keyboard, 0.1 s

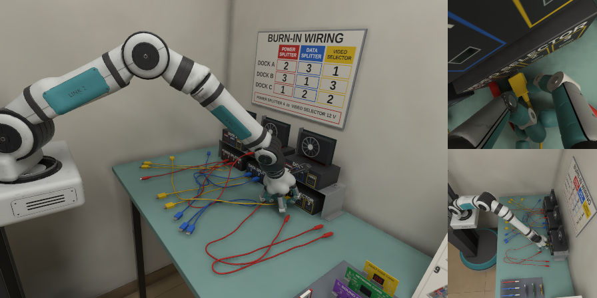R 244 480 780, 40 85 34, -65 53 -55, 38, tips 0 28 100, 15 1 143, 16 22 108, -16 22 108, -16 0 144. Base. Camera 1305, 2 36 93, 100 -6 0

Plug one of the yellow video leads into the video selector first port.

-
